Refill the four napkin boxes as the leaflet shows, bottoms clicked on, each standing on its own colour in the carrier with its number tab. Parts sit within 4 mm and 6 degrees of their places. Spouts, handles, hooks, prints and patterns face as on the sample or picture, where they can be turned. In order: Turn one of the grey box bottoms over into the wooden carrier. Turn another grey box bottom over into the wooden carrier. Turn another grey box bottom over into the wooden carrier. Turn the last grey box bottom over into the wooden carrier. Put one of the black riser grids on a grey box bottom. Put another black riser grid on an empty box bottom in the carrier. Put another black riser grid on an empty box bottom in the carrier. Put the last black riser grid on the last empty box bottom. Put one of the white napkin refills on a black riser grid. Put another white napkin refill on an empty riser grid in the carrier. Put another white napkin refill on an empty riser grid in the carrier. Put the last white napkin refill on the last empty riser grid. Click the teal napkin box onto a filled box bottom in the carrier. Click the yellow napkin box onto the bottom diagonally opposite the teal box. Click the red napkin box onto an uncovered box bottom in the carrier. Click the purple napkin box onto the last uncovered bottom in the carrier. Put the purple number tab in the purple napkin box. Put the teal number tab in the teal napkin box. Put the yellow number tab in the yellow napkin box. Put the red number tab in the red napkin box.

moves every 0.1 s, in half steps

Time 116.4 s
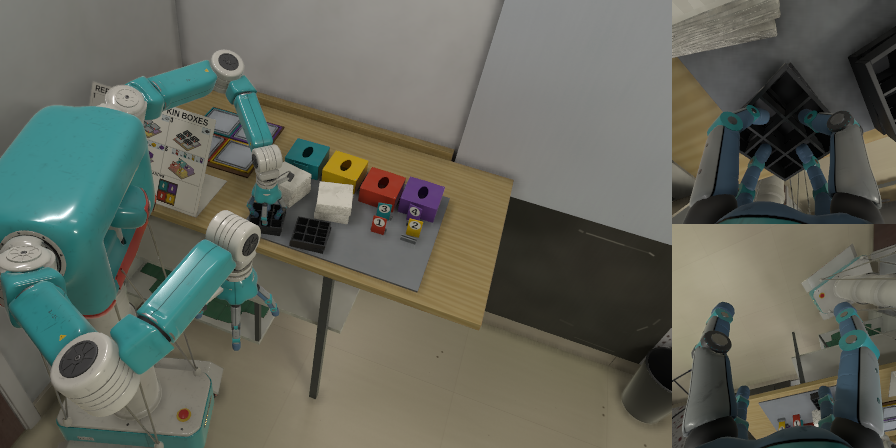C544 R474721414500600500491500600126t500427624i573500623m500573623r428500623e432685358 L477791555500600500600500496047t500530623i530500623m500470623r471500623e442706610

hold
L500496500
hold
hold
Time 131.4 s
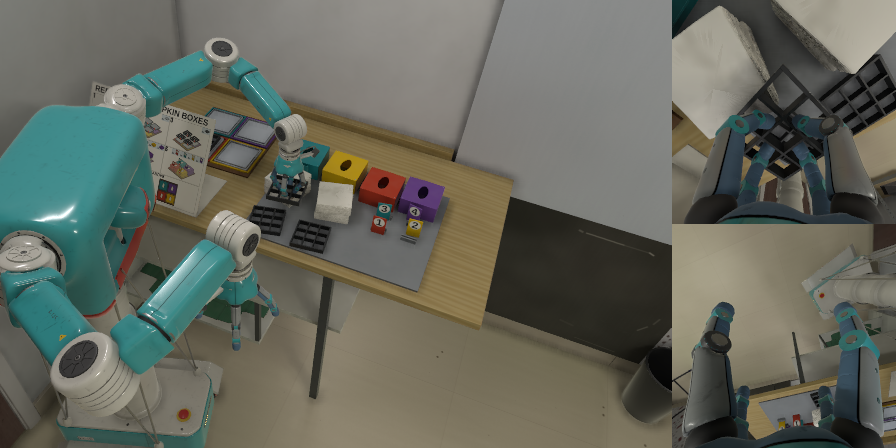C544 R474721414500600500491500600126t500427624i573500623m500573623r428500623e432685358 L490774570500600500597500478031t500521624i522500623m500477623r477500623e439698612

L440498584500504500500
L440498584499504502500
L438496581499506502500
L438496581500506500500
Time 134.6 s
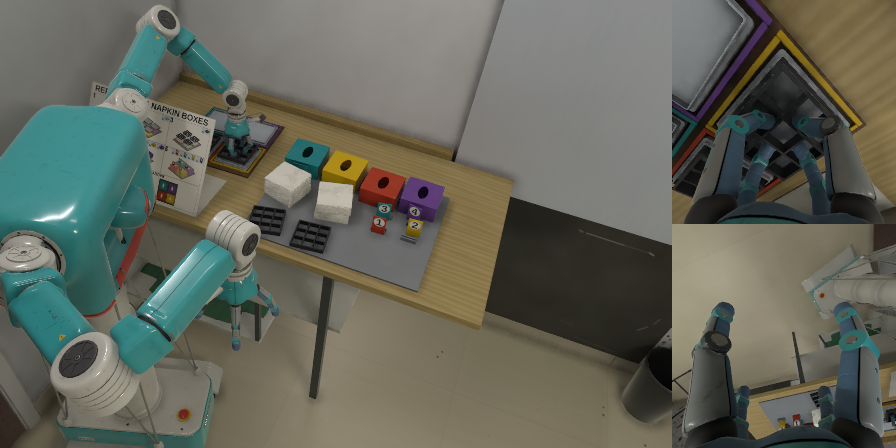C544 R474721414500600500491500600126t500427624i573500623m500573623r428500623e432685358 L447791632501600501594499466031t500521624i522500623m500477623r477500623e394687629

L498514499
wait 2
L500498500
hold
Lt500495498i494499498m500507498r506499498
Lt500498499i498500499m500502499r502500499
Lt500501500i501500500m500499500r499500500
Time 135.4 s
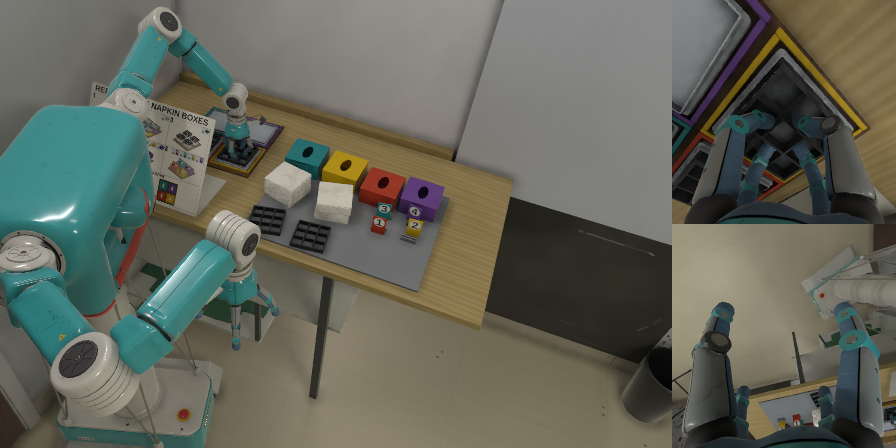C544 R474721414500600500491500600126t500427624i573500623m500573623r428500623e432685358 L447792632502600501594499466033t500522624i523500623m500476623r476500623e395688630

Lt500502500i502500500m500498500r498500500
Lt500503500i503500500m500497500r497500500
Lt500504500i504500500m500496500r496500500
Lt500507500i505500500m500495500r495500500
hold
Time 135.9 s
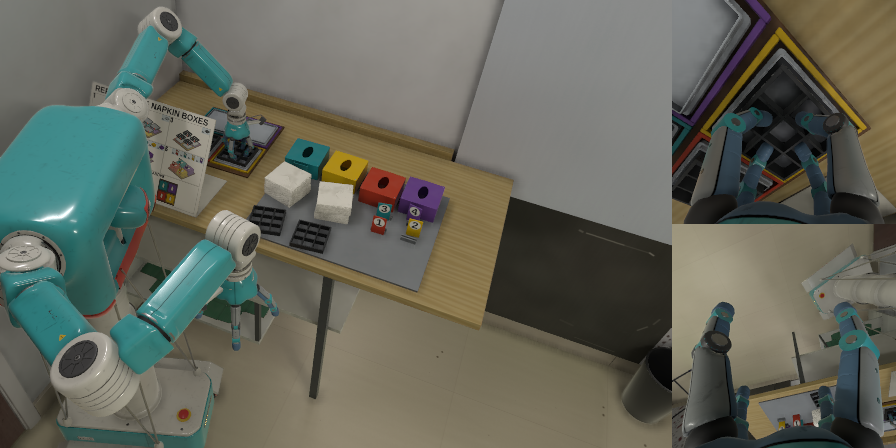C544 R474721414500600500491500600126t500427624i573500623m500573623r428500623e432685358 L447792632502600501594499466042t500527624i527500623m500472623r473500623e395688630

Li503500500m500498500
hold
L497494501
L497484501t500499500
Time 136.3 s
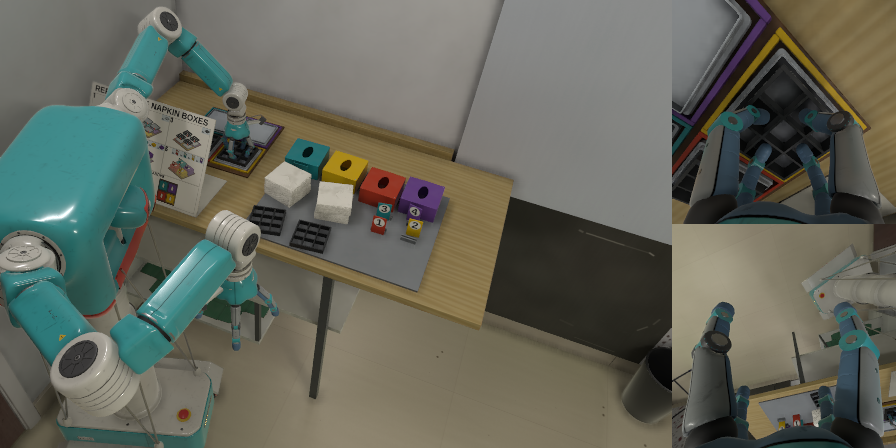C544 R474721414500600500491500600126t500427624i573500623m500573623r428500623e432685358 L447792632502600501594499466047t500531624i530500623m500470623r470500623e395687630

L500472500
L501448496
L504428491
L511430472500498500500
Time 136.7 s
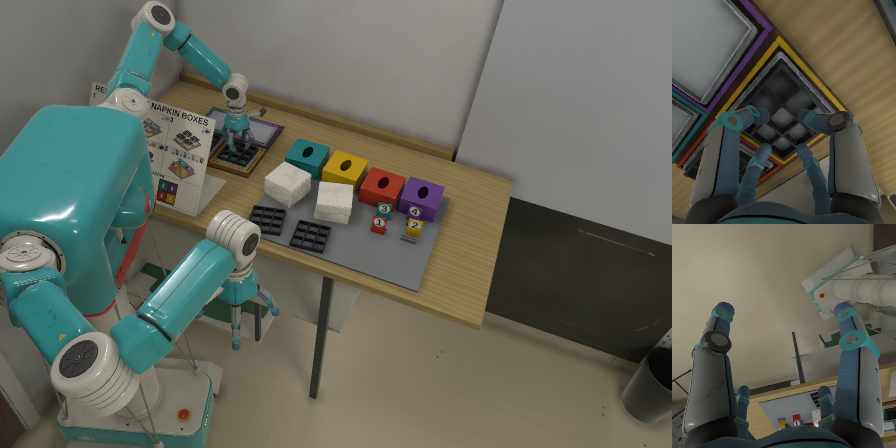C544 R474721414500600500491500600126t500427624i573500623m500573623r428500623e432685358 L447782631502600501594499466046t500530624i530500623m500470623r470500623e390683629

L520446450499496502500
L531470426499494502500
L542490409500492500500
L550498404500490500500
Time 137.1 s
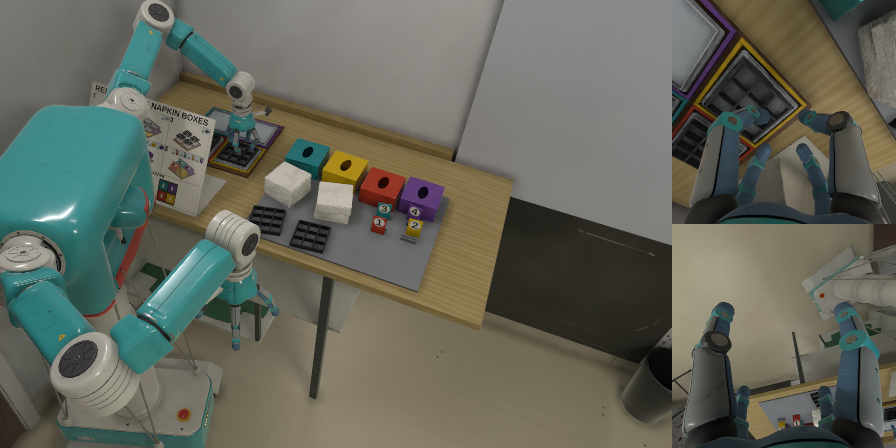C544 R474721414500600500491500600126t500427624i573500623m500573623r428500623e432685358 L454775616501600501595499470046t500530624i530500623m500470623r470500623e393684629

L554496405499492502500e569530499
L554496405497492501500e578528492
L553496403500490500500e580524486
L547498400500490500500e586526478
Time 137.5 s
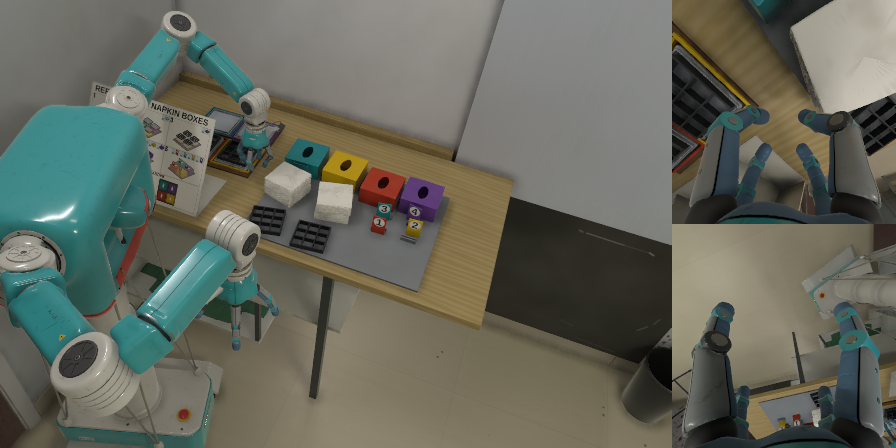C544 R474721414500600500491500600126t500427624i573500623m500573623r428500623e432685358 L466774594500600500597500477046t500530624i530500623m500470623r470500623e410690627

L542498398500492500500
L535498398500492500500
L527498397498490499500
L520496398498490499500
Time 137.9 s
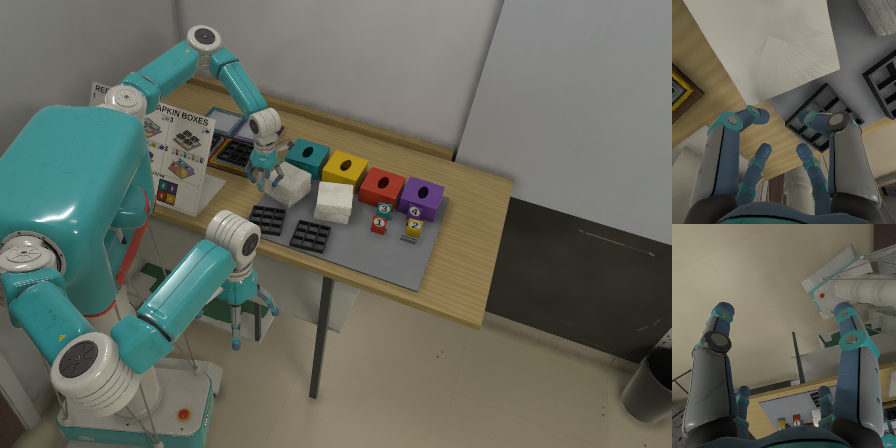C544 R474721414500600500491500600126t500427624i573500623m500573623r428500623e432685358 L475775572500600500599500483046t500530624i530500623m500470623r470500623e428695620

L514496404500492500500
L509498428500494500500
L505498455e531504476
L500496478e517498485
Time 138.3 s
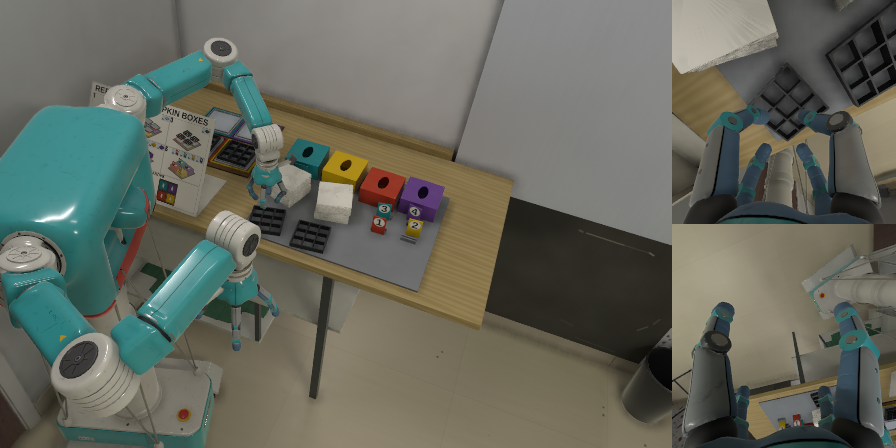C544 R474721414500600500491500600126t500427624i573500623m500573623r428500623e432685358 L477775555500600500599500488046t500530624i530500623m500470623r470500623e439698612

hold
hold
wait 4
L497498501
hold
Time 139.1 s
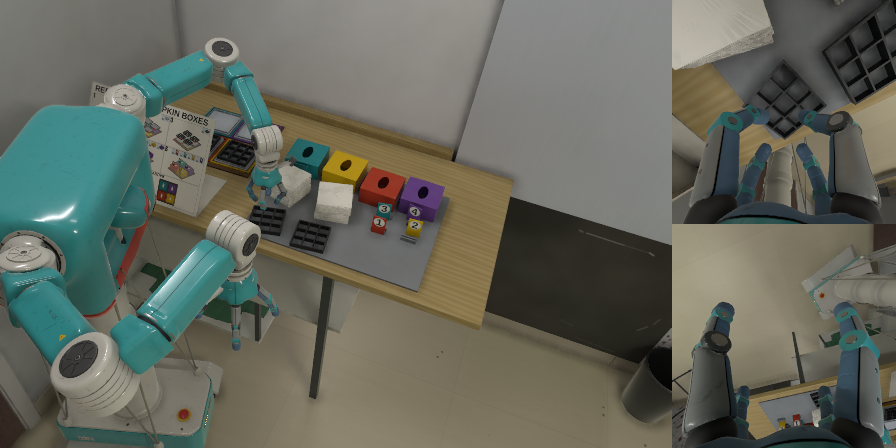C544 R474721414500600500491500600126t500427624i573500623m500573623r428500623e432685358 L477774555500600500599500487046t500530624i530500623m500470623r470500623e439698612

hold
hold
L499510502500498500500
L501526503
L502548501500498500500
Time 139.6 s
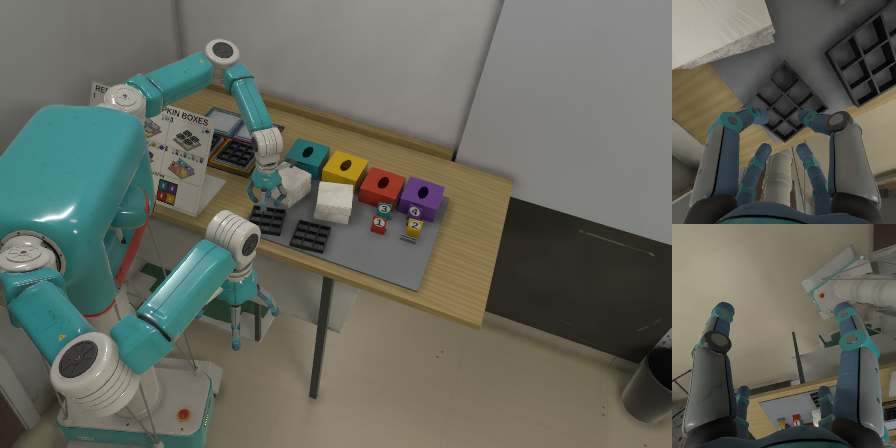C544 R474721414500600500491500600126t500427624i573500623m500573623r428500623e432685358 L477777555500600500599500488046t500530624i530500623m500470623r470500623e440700612

L500564500
L497564501
L498554499
L498536499
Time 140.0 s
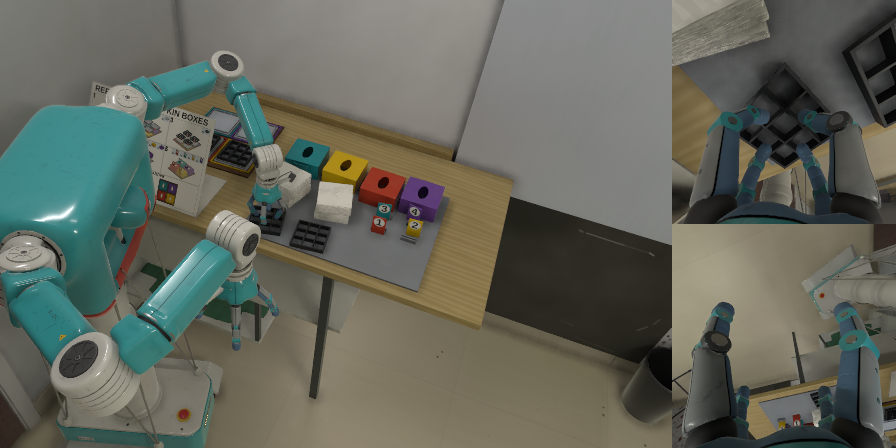C544 R474721414500600500491500600126t500427624i573500623m500573623r428500623e432685358 L477791555500600500599500489046t500530624i530500623m500470623r470500623e442708610

L498520499
hold
hold
hold
hold
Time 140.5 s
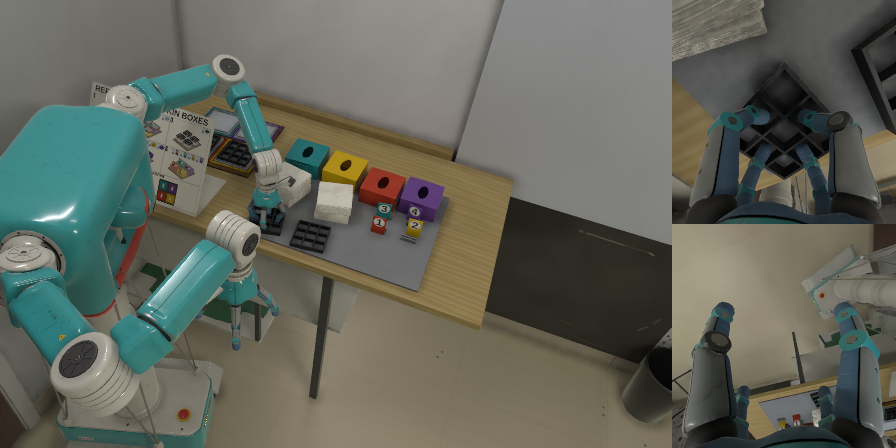C544 R474721414500600500491500600126t500427624i573500623m500573623r428500623e432685358 L477794555500600500599500489046t500530624i530500623m500470623r470500623e442709610

Lt500494500i496500500m500505500r504500500
Li495500500m500506500r505500500
Lt500494500i495500500r505500500
Lt500494500i495500500m500506500r505500500
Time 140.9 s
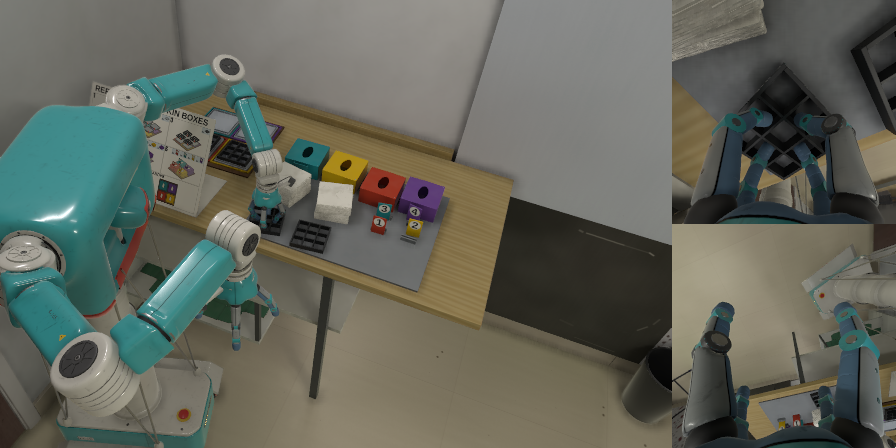C544 R474721414500600500491500600126t500427624i573500623m500573623r428500623e432685358 L477794555500600500599500489035t500523624i525500623m500475623r475500623e442709610

Lt500494500i495500500m500506500r505500500
Lt500498499i495500500m500501499r505500500
Lt500497499i498500500m500503499r501500500
Lt500493497i494500498m500509497r506500498
Lt500491497i491500496m500512496r509500496
L497488501
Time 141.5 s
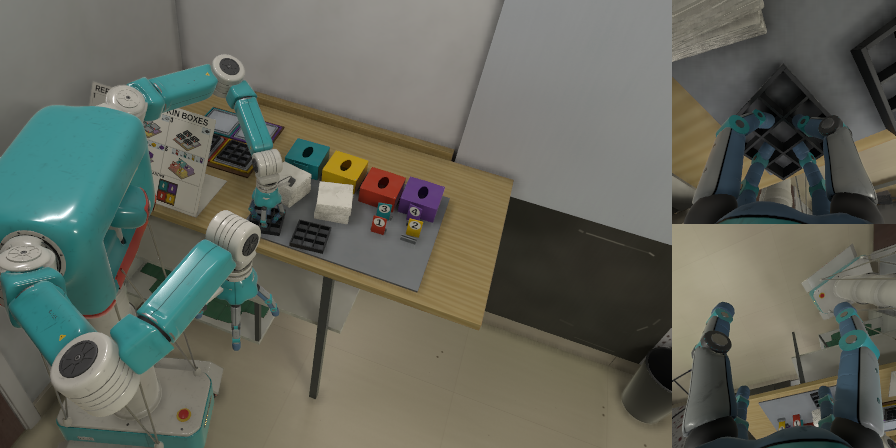C544 R474721414500600500491500600126t500427624i573500623m500573623r428500623e432685358 L477794555500600500599500489031t500521624i523500623m500477624r477500623e442709610

L499474502
L500448500
Re500502500 L499428504e490456509
L495422518
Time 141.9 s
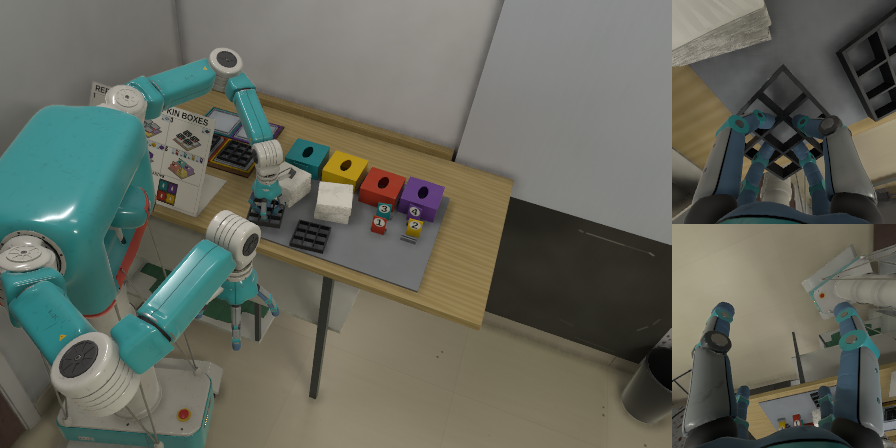C544 R474721414500600500491500600126t500427624i573500623m500573623r428500623e432685358 L477784555500600500599500489031t500521624i523500623m500477624r478500623e441703611

L494430536
L491456563500502500500
L486480587500504500500
L479492599499506502500
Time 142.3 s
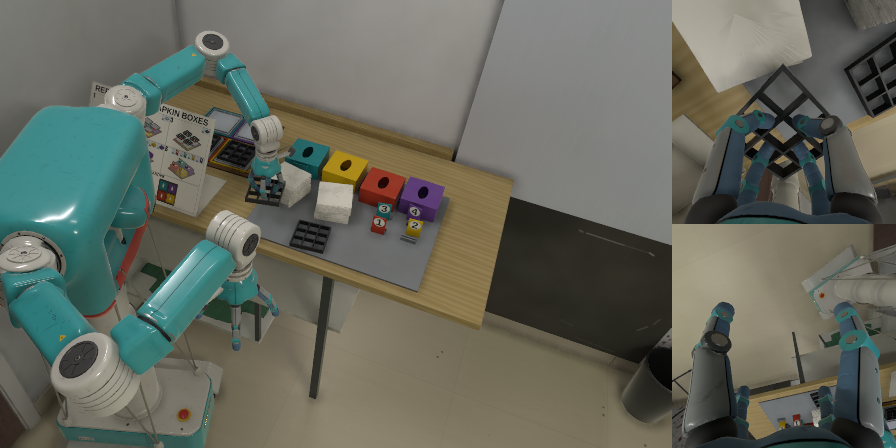C544 R474721414500600500491500600126t500427624i573500623m500573623r428500623e432685358 L476774568500600500599500488031t500521624i523500623m500477624r478500623e430696619

L474496601500506500500
L470498600500504500500
L467498601500504500500
L469498602500504500500
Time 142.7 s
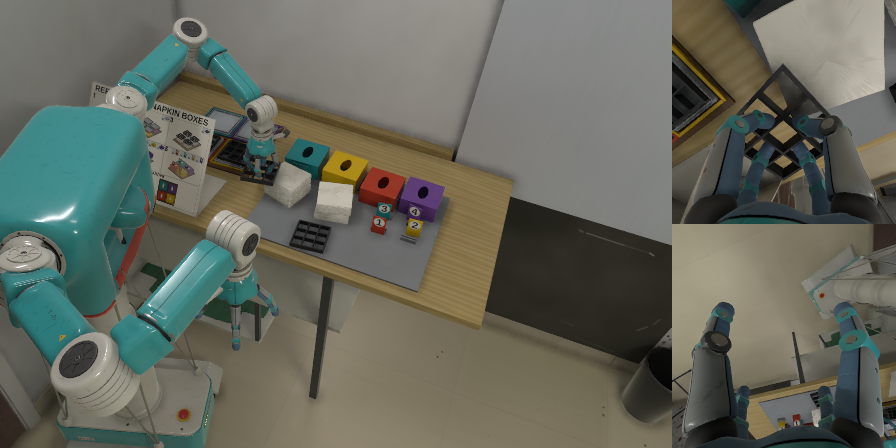C544 R474721414500600500491500600126t500427624i573500623m500573623r428500623e432685358 L469774591500600500599500484031t500521624i523500623m500477624r478500623e413692626

L471498602500506500500
L473498603
L471498602502504501500
L464498598502506501500
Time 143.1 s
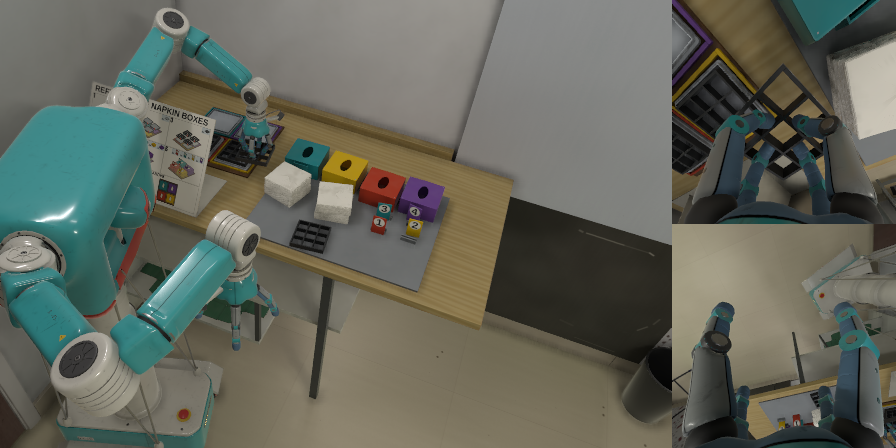C544 R474721414500600500491500600126t500427624i573500623m500573623r428500623e432685358 L463774614500600500598500480031t500521624i523500623m500477624r478500623e401687629

L457498595500506500500
L450498594500504500500
L446498590500504500500
L442498589500506500500
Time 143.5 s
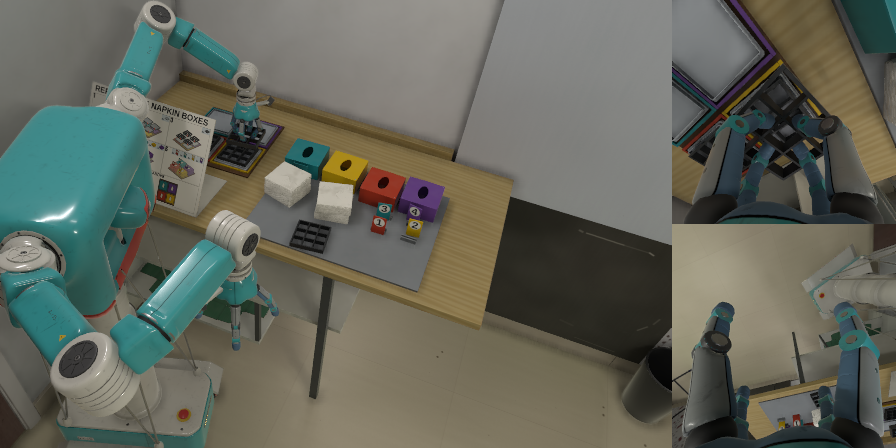C544 R474721414500600500491500600126t500427624i573500623m500573623r428500623e432685358 L452774635500600500597500477031t500521624i523500623m500477624r478500623e391683629

L442498589500506500500
L444498590500506500500
L444498590500506500500
L444498590
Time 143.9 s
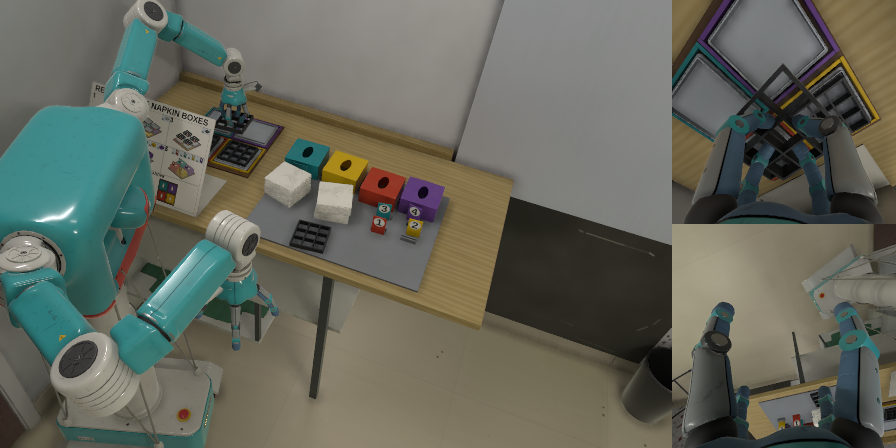C544 R474721414500600500491500600126t500427624i573500623m500573623r428500623e432685358 L440774655500600500596500473031t500521624i523500623m500477624r478500623e386681628

L444498590502504501500
L445498586502506501500
L451498577500506500500
L460498558500504500500
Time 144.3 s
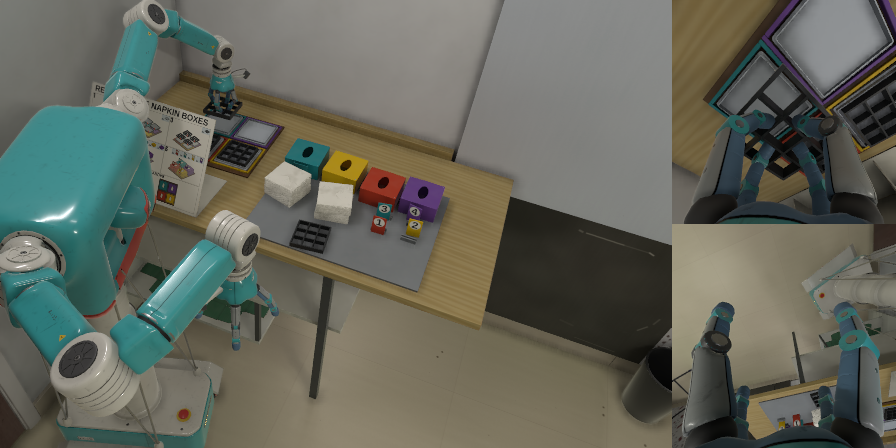C544 R474721414500600500491500600126t500427624i573500623m500573623r428500623e432685358 L428774674500600500595500470031t500521624i523500623m500477624r478500623e387682628

L475498537
L488498519
hold
hold
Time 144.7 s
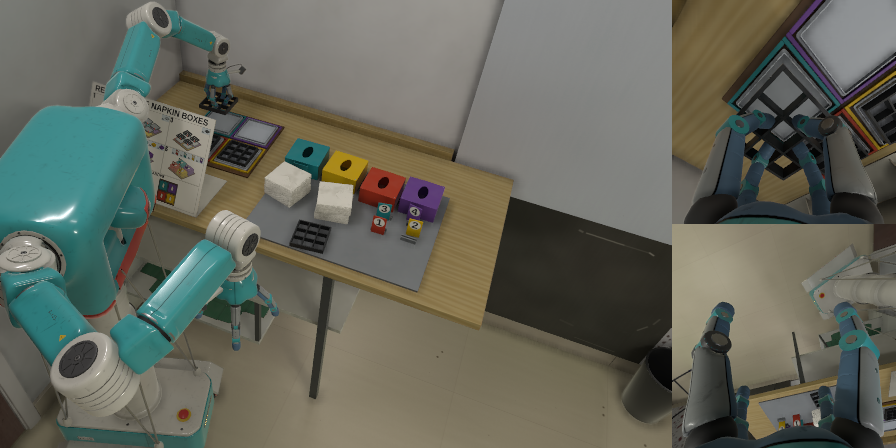C544 R474721414500600500491500600126t500427624i573500623m500573623r428500623e432685358 L425774679500600500595501469031t500521624i523500623m500477624r478500623e388684629

hold
hold
hold
L499498497
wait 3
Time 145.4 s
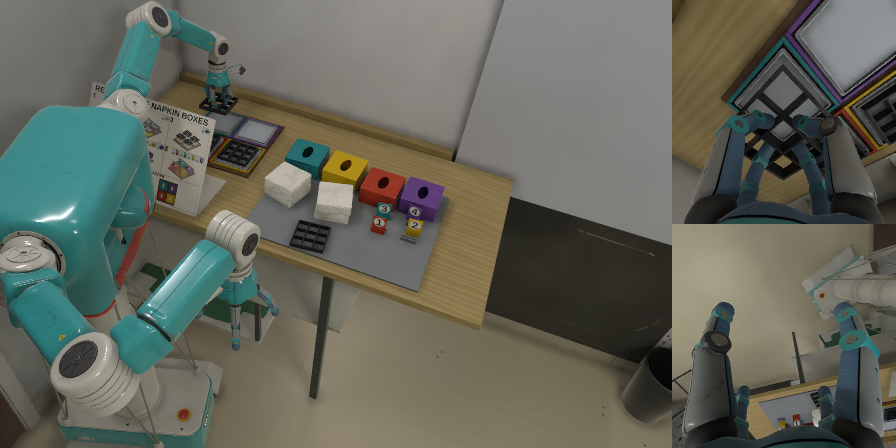C544 R474721414500600500491500600126t500427624i573500623m500573623r428500623e432685358 L425774678500600500595501469031t500521624i523500623m500477624r478500623e388684629

L501510503500502500500
L501526503
L502548501
L501560503501500498500
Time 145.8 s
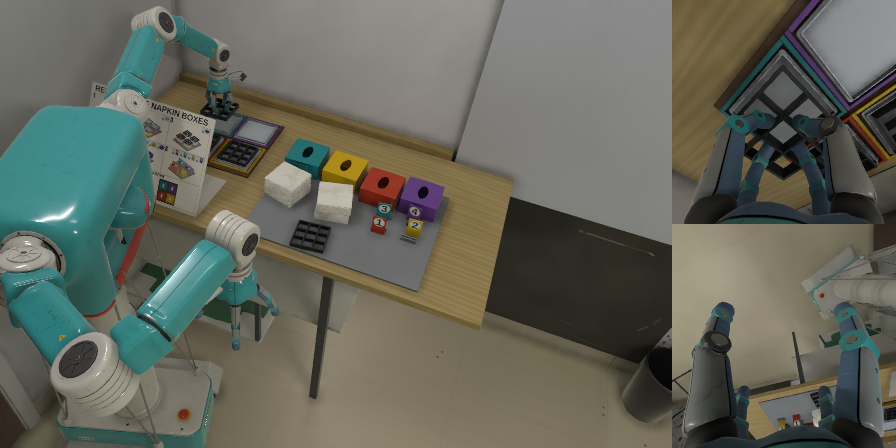C544 R474721414500600500491500600126t500427624i573500623m500573623r428500623e432685358 L425783679500600500595500468031t500521624i523500623m500477624r478500623e391687630

L500558500
L500546500
L498530499
L498514499
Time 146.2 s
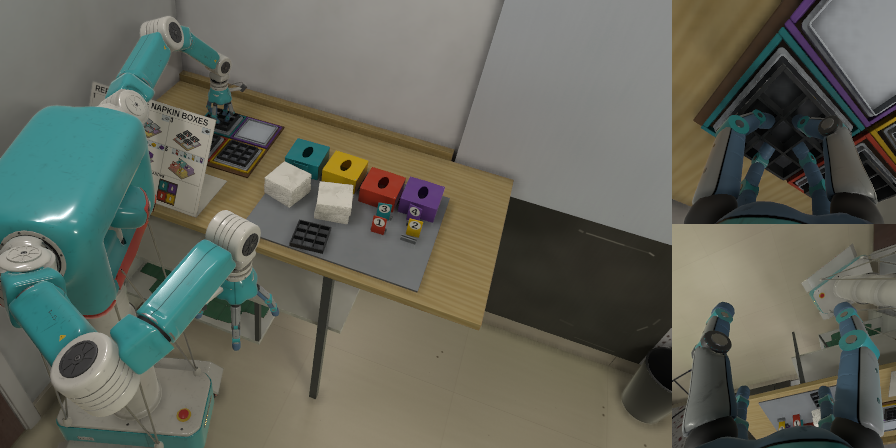C544 R474721414500600500491500600126t500427624i573500623m500573623r428500623e432685358 L425792679500600500595500468031t500521624i523500623m500477624r478500623e396693631

L500504500
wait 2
Lt500494498i494499498m500508498r506499498
Lt500498499i498500499m500503499r502500499
Lt500501500i501500500m500499500r499500500
Lt500502500i502500500m500498500r498500500
Lt500503500i503500500m500497500r497500500
Lt500504500i504500500m500496500r496500500
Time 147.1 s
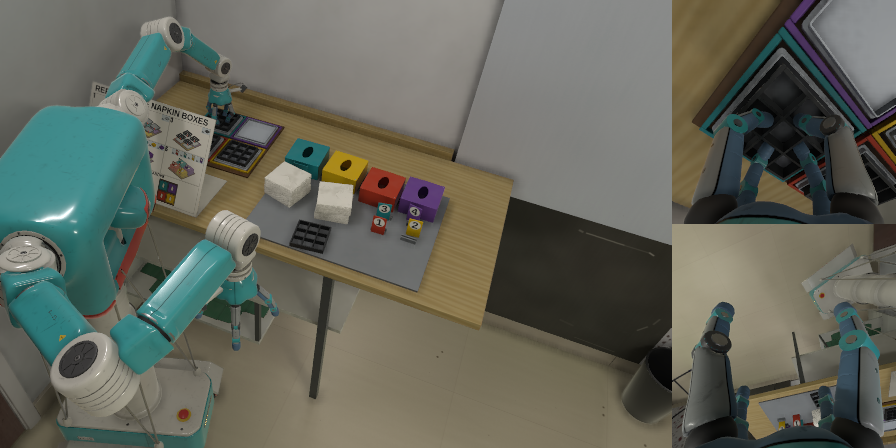C544 R474721414500600500491500600126t500427624i573500623m500573623r428500623e432685358 L426792679500600501595500468036t500524624i525500623m500475624r476500623e396694631

Lt500508499i506500500m500494499r494500500
Lt500506499i504500500m500496499r496500500
hold
Lr499500500
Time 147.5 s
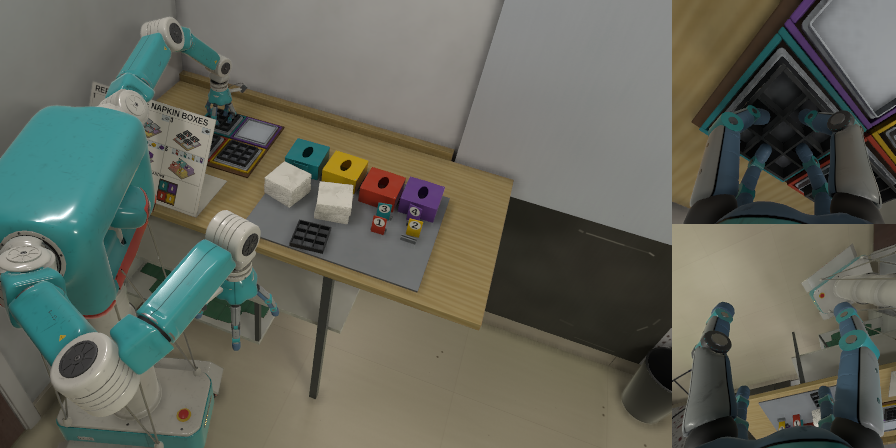C544 R474721414500600500491500600126t500427624i573500623m500573623r428500623e432685358 L426792679500600501595500468047t500531623i530500623m500470623r471500623e396694631

L498494499
L498486499t500499500
L500472500
L500448500
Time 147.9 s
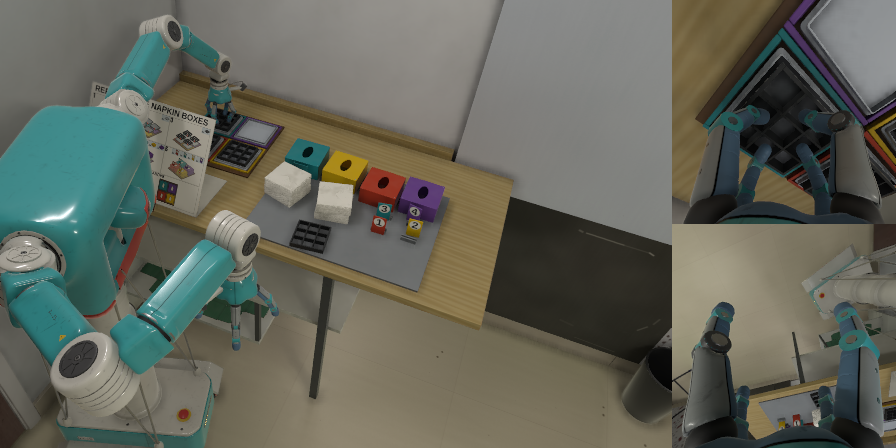C544 R474721414500600500491500600126t500427624i573500623m500573623r428500623e432685358 L426790679500600501595500468047t500530623i530500623m500470623r470500623e395692630

L502430494
L512430479
L525444458
L538466435
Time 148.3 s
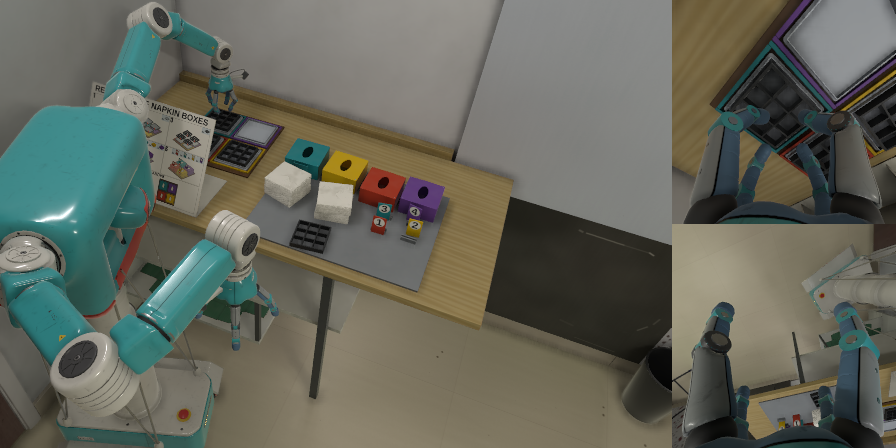C544 R474721414500600500491500600126t500427624i573500623m500573623r428500623e432685358 L429776674500600501595500468047t500530623i530500623m500470623r470500623e388683629

L548486420500498500500
L554496411
L554498410498498499500
L554498410498498499500
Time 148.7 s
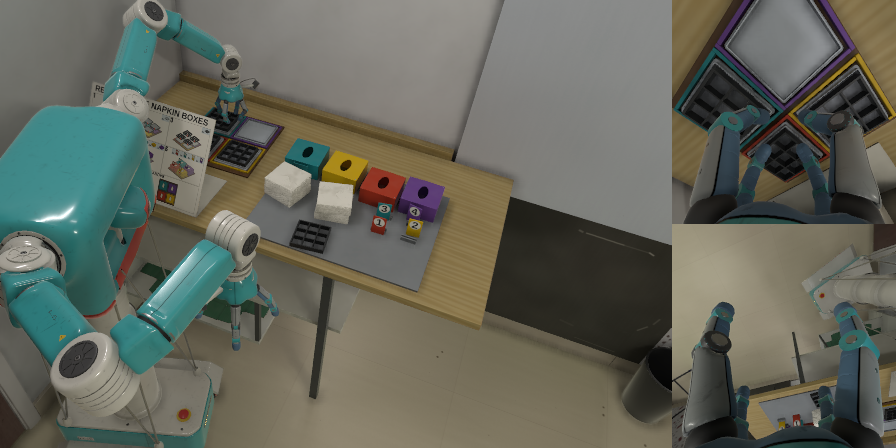C544 R474721414500600500491500600126t500427624i573500623m500573623r428500623e432685358 L440774655500600500595500469047t500530623i530500623m500470623r470500623e387681628

L554498410500498500500
L554498410500498500500
L554498410
L554496410500498500500
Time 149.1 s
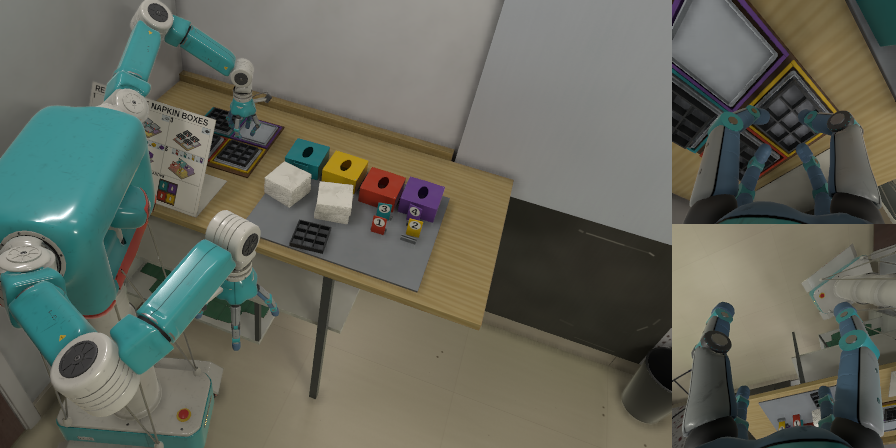C544 R474721414500600500491500600126t500427624i573500623m500573623r428500623e432685358 L453774635500600501595500470047t500530623i530500623m500470623r470500623e391683628

L554496410
L554498410498498499500
L554498410
L554498410500498500500e562528494
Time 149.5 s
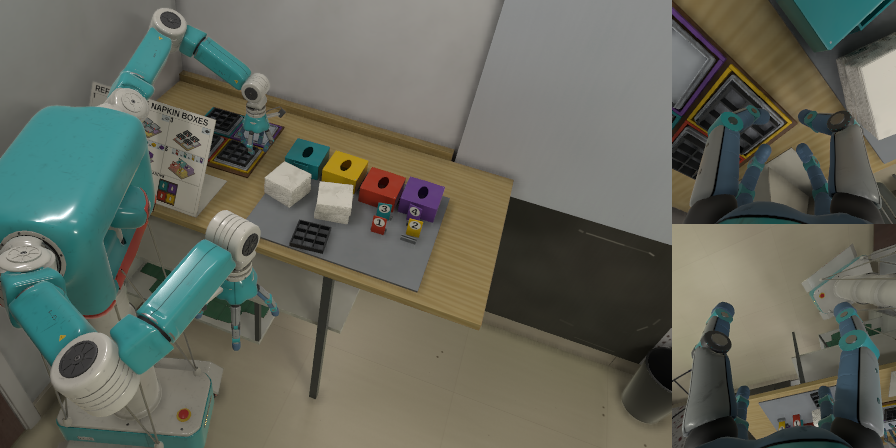C544 R474721414500600500491500600126t500427624i573500623m500573623r428500623e432685358 L465774615500600500596500471047t500530623i530500623m500470623r470500623e401689629

L554498410e569524488
L554496410500498500500
L552496411
L552498411500498500500
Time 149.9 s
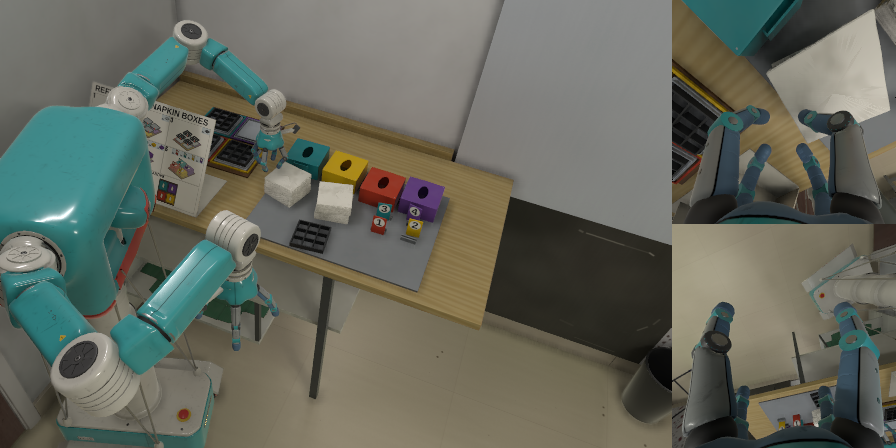C544 R474721414500600500491500600126t500427624i573500623m500573623r428500623e432685358 L477774595500600500596500473047t500530623i530500623m500470623r470500623e417695625

L554498411
L554496410500498500500
L554496410
L554496410499498497500
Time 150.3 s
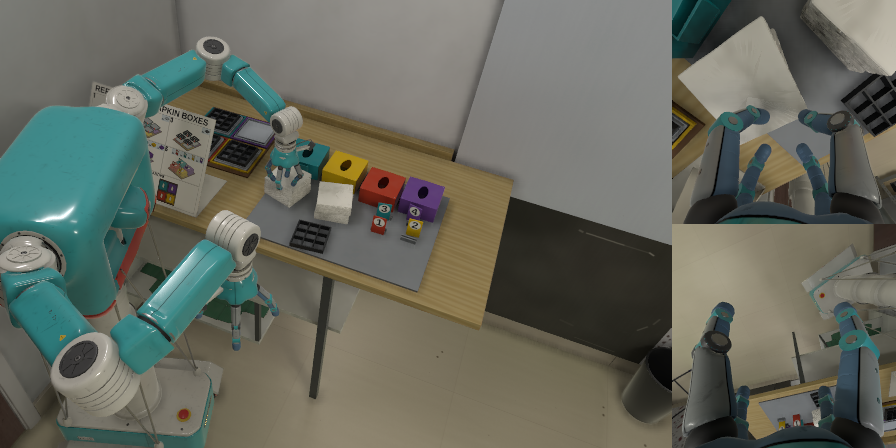C544 R474721414500600500491500600126t500427624i573500623m500573623r428500623e432685358 L490774575499600500597501474047t500530623i530500623m500470623r470500623e434702616

L553498409
L552498411500498500500e569514432
L554496411
L550496414
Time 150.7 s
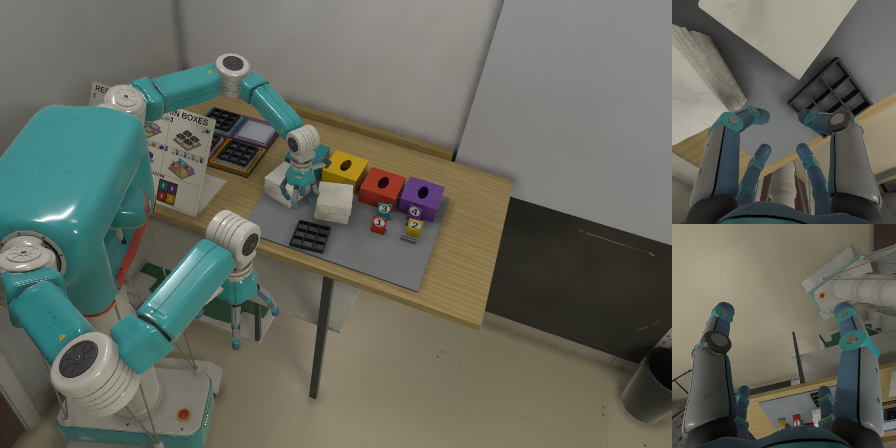C544 R474721414500600500491500600126t500427624i573500623m500573623r428500623e432685358 L502774555499600500597500475047t500530623i530500623m500470623r470500623e450705602

L546498421
L534496440501498498500
L522496461
L509498482
